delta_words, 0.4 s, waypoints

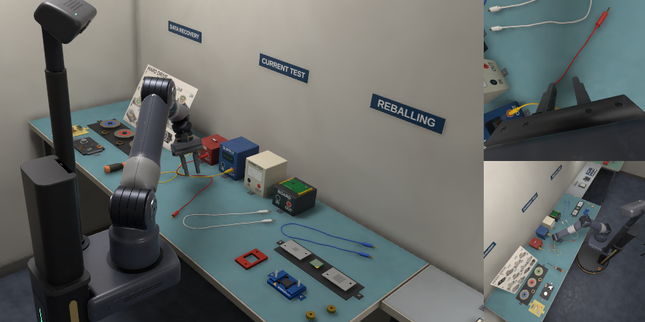R -128 929 1682, 26 91 -32, -89 10 -45, 34. Base. Camera 1018, 3 46 89, 100 -6 0

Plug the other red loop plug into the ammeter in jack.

R left 10 near 60 tipnear 11 cw 30 tipleft 4 B500500499
